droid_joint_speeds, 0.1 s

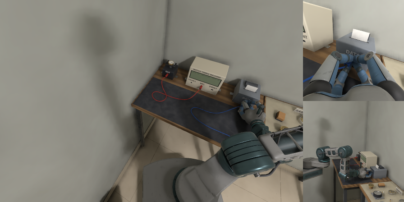R joints 62 20 70 122 -83 -23 26, 495 -440 849, 96 -23 -18, -29 -78 -56, 0, tips 0 -11 155, 9 0 155, 0 7 155, -18 0 159. Torso joints 550. Base. Camera 13 162 1515, 61 -2 -79, -3 -100 0

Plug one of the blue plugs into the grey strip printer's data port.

[-0.05, -0.01, -0.01, -0.12, 0.06, -0.05, 0.15, 1.00, 0.000, 0.000, 0.000, 0.000, 0.000, 0.000, 0.000, 0.000, 0.000, 0.000, 0.000, 0.000, 0.000, 0.000, 0.000, 0.00]
